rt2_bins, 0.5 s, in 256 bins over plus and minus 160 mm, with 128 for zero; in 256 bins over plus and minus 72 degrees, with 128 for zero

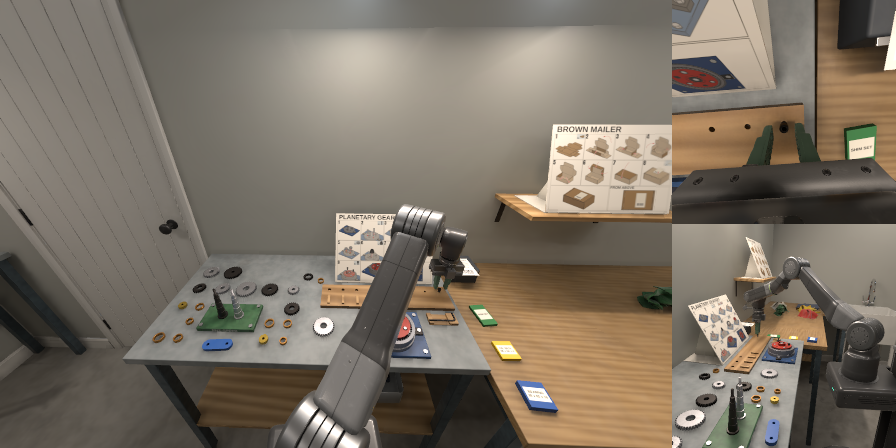R 550 -490 897, 1 0 -100, -12 -99 0, 28. Base. Camera -78 -11 1553, 87 -8 -48, -9 -100 0

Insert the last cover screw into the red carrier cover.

0 128 128 121 128 128 128 240 128 128 128
